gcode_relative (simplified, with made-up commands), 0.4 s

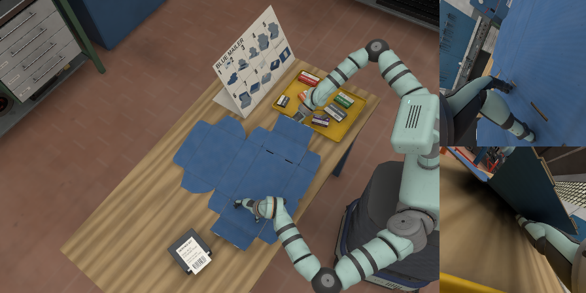R 595 -133 -5, 18 26 -95, 54 78 31, 25, tips 47 87 62, 23 121 81, 4 128 86. L 658 271 12, 10 22 -97, -93 36 -2, 81, tips 12 11 103, 17 -90 104, 3 -90 105. Base. Camera 462 708 1423, 25 -42 -87, -93 -34 -10

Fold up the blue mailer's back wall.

T1 G91 G1 X35.1 Y63.3 Z-1.9 A8.3 B-5.6 C-2.1 S24.8
T2 M100 (thumb) 1.2 0.2 -0.2
T2 M100 (index) 1.4 0.1 -0.2
